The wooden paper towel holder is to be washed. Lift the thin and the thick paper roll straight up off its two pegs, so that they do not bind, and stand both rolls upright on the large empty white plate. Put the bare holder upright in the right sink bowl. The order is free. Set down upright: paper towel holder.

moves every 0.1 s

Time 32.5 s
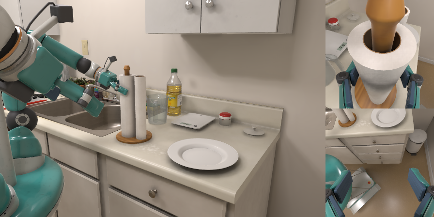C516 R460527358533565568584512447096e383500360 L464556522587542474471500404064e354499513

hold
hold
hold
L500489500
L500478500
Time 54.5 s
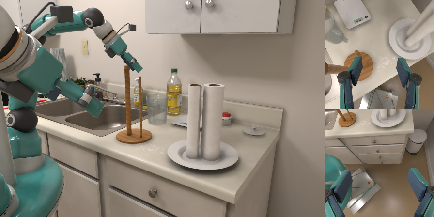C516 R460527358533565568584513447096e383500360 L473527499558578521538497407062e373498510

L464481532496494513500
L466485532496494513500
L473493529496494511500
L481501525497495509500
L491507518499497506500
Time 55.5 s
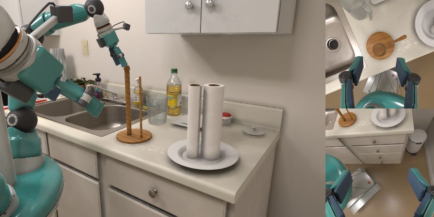C516 R460527358533565568584512447096e383500360 L457526518536591521549500413060e370499513

L502505502
L505513504
L508520506
L510523506
L510524506
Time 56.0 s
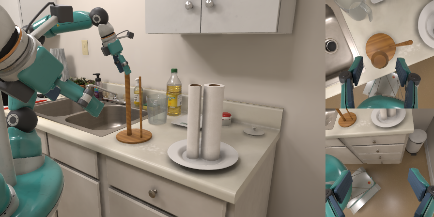C516 R460527358533565568584512447096e383500360 L461535521536591521549500413059e370499514

L509522505
L506517504
L504512503
L502505502
hold
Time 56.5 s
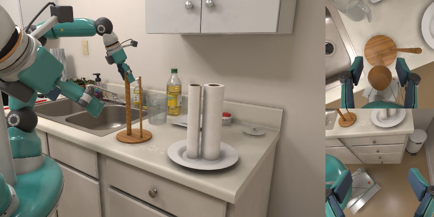C516 R460527358533565568584512447096e383500360 L464543523536591521549500413060e372499514

hold
L499499500500500500460
L499499500500500500460
L500499500500500500460
hold
L500499500500500500460
L499499500500500500460
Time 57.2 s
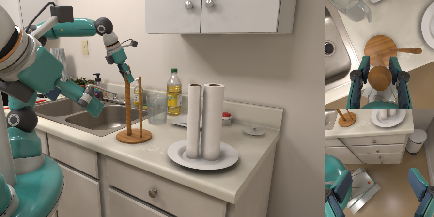C516 R460527358533565568584512447096e383500360 L464543523536591521549500413028e372499514

L499499500500500500471
hold
hold
hold
L499492500
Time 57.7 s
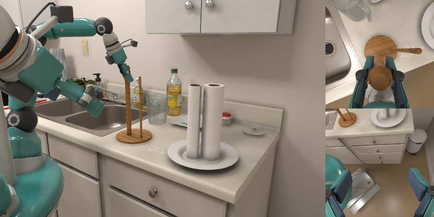C516 R460527358533565568584512447096e383500360 L464543523536591521549501413021e372499514

L499484500
L500477499
L500475499
L500479500
L499485500
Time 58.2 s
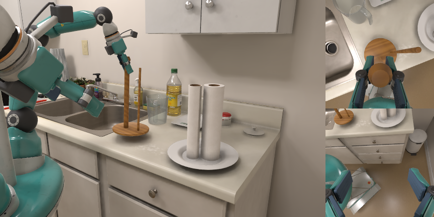C516 R460527358533565568584512447096e383500360 L464533523536591521549501413021e374499513

L499491500
hold
hold
hold
L494498509500497500500
L487498520500494500500
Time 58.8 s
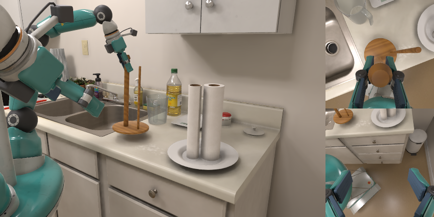C516 R460528358533565568584513447096e383500360 L463531524536591521550500414021e374499514

L480498532500491500500
L474498541500488500500
L471497546500485500500
L471497547500485500500
L471497547501485500500
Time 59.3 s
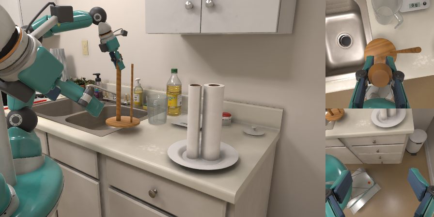C516 R460527358533565568584513447096e383500360 L451531546530591528568500427021e366499516

L471497547501484500500
L470498547500484500500
L470498548500485500500
L471497548501485500500
L471498547501485500500
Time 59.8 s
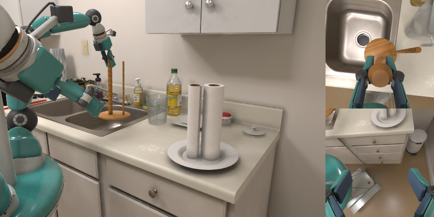C516 R460527358533565568584513447096e383500360 L435531573521591535586500450021e364500518

L472503547501485500500
L472509546501485500500
L475520542501487500500
L479530535501489500500
L485541524501492501500
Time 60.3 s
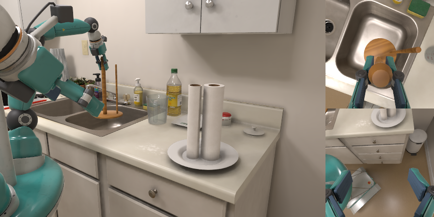C516 R460527358533565568584513447096e383500360 L422540596512591540596499473021e366502522

L491549515500495501500
L496553507
L499553501
L500547498
L500540498
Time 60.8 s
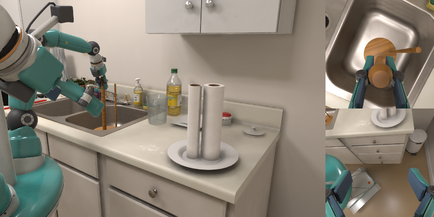C516 R460527358533565568584513447096e383500360 L419569601509591540597500477021e366503524

L500529499
L499519500
L500508499
L500501499
hold
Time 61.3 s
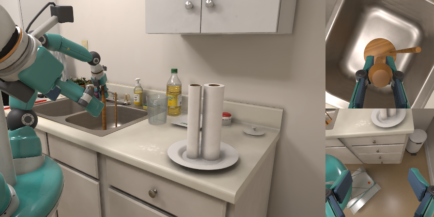C516 R460527358533565568584512447096e383500360 L419579600509591540597500477021e368504526

hold
hold
L499500500502499499500
L499502500504499499500
L499503500504500499500
L500502499504501499500
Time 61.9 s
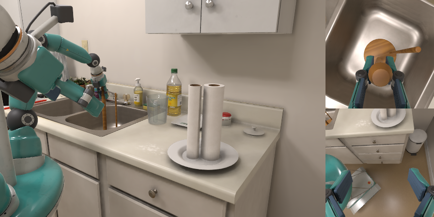C516 R460527358533565568584512447096e383500360 L419580601510589544598500478021e367504526

L500502499
L500503499
L500503500
L500503500
L499504500
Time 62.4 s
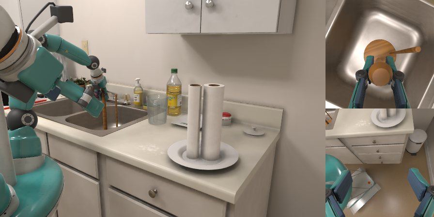C516 R460527358533565568584513447096e383500360 L419582600511588546597500477021e367504526

L499498500
hold
hold
hold
L500498500
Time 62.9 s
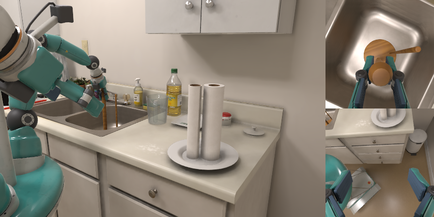C516 R460527358533565568584512447096e383500360 L419582600511588546597500477021e367504526

hold
L500499500500500500538
hold
hold
hold
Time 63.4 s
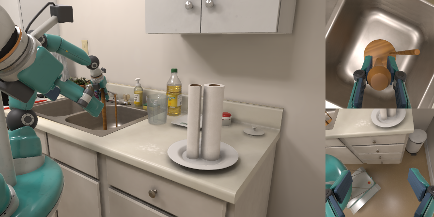C516 R460527358533565568584512447096e383500360 L419582601511588546597500477032e367504526

hold
hold
hold
hold
L499495498
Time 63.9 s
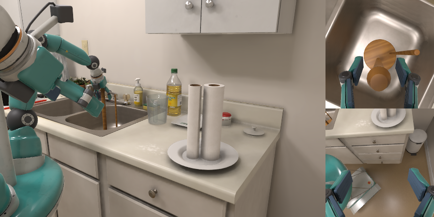C516 R460527358533565568584512447096e383500360 L419582600511588546597500477059e367504526

L498489495
L498480490
L497472486
L496466483
L496464481
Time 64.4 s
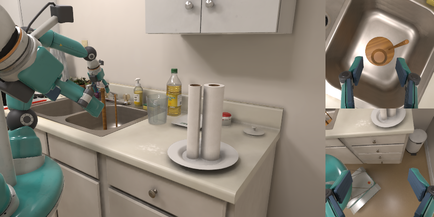C516 R460527358533565568584512447096e383500360 L418569594511588546597500477059e362501519

L496466483
L496471485
L497477489
L499483492
L499490495
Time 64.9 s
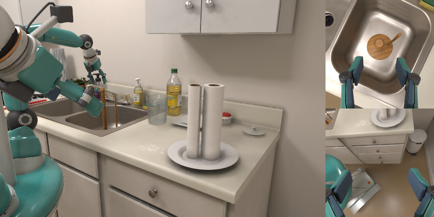C516 R460527358533565568584512447096e383500360 L416556587511588546597500477059e356499514

L499496498
hold
hold
hold
hold
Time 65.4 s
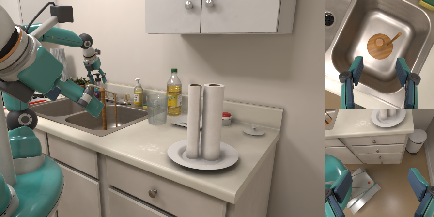C516 R460527358533565568584512447096e383500360 L416556587511588546597500477059e355499514

hold
hold
hold
hold
hold
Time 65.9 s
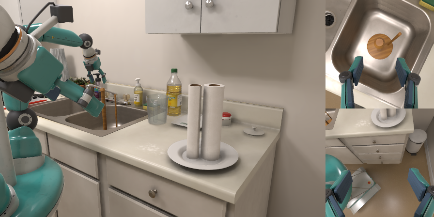C516 R460527358533565568584512447096e383500360 L416556587511588546597500477059e355499514

done
